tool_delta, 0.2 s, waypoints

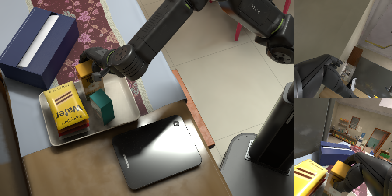R -169 903 615, -41 91 -5, -48 -17 86, 41, tips 13 12 105, 17 65 106, 3 65 105, -10 64 102, -23 72 93. L 529 753 277, -93 13 33, 36 37 86, 81, tips 13 10 103, 18 -89 104, 3 -89 105, -11 -90 102, -24 -88 86. Camera 1024, 0 86 50, 100 0 0

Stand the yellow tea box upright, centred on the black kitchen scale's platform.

R502500495501501501485t501514498i500489498m500495500r500497499l500503499 L500500500500500500500
